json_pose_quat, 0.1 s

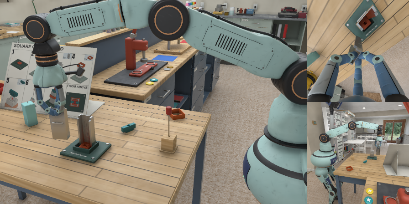R 643 190 148, -1 -1 -100, -27 96 -1, 0, tips 0 -9 146, 5 4 145, -5 4 146. Base. Camera 75 789 507, 35 -85 -39, -93 -38 0
{"arm": {"position": [0.643, 0.190, 0.148], "rotation": [0.005, 0.136, -0.991, 0.006], "gripper": 0.000, "thumb": [0.000, -0.009, 0.146], "index": [0.005, 0.004, 0.145], "middle": [-0.005, 0.004, 0.146]}, "base": [0.000, 0.000, 0.000]}

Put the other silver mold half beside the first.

{"arm": {"position": [0.612, 0.217, 0.148], "rotation": [0.006, 0.066, -0.998, 0.006], "gripper": 0.034, "thumb": [0.000, 0.018, 0.128], "index": [-0.024, -0.015, 0.117], "middle": [0.025, -0.015, 0.116]}}
